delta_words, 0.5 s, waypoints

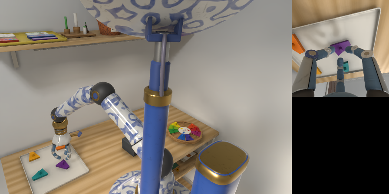R -401 788 830, -1 100 -6, -4 -6 -100, 32, tips 0 -25 147, 21 12 146, -20 12 146. Base. Camera 856, 2 44 90, 100 -5 0

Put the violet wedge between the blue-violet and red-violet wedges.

R left 1 down 4 near 2 tipaway 3 ccw 1 tipright 1 open 1t500500500i500500500m500500500 B500500500
